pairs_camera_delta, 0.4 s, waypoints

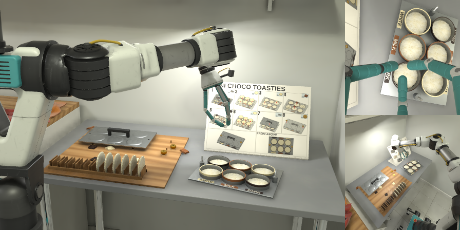R 203 29 1450, 34 94 3, -64 26 -73, 17, tips 0 -14 200, 13 8 199, -13 8 199. Base. Camera 1421, 1 -95 -32

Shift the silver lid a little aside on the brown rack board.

position x=-86 y=+16 z=+55 rotation rx=+16.5 ry=+30.0 rz=+15.1 grip=-9 thumb thumb_x=+0 thumb_y=+3 thumb_z=-1 index index_x=-3 index_y=-2 index_z=-1 middle middle_x=+3 middle_y=-2 middle_z=-1 | base forward=+0 left=+0 turn_left=+0.0
